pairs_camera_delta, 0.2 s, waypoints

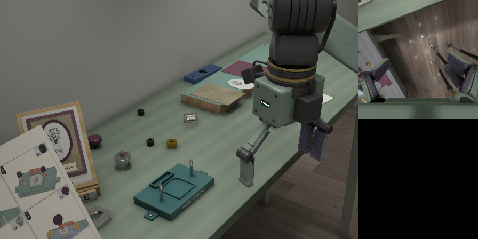R 148 72 744, 0 87 49, 82 -28 50, 120. Base. Camera 660, -4 -87 -48

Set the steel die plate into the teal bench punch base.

position x=-1 y=+0 z=+1 grip=+1 | base forward=+0 left=+0 turn_left=+0.0
